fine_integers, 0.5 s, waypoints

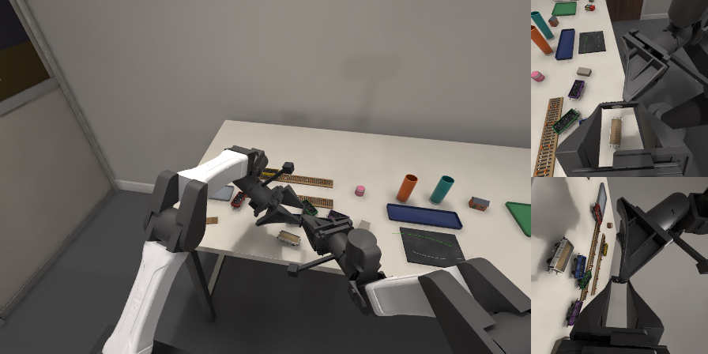R 507 46 148, 82 55 -13, 10 8 99, 26. L 526 65 156, -7 -76 -64, -100 2 9, 61. Camera 35 23 714, 72 20 -66, 27 -96 0
50663,4626,14849,9197,17505,15336,2581,52636,6544,15599,16909,-16622,6961,6091

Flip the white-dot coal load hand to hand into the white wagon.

50663,4626,14845,9164,17512,15316,2201,52682,6537,15657,16908,-16622,6961,7440
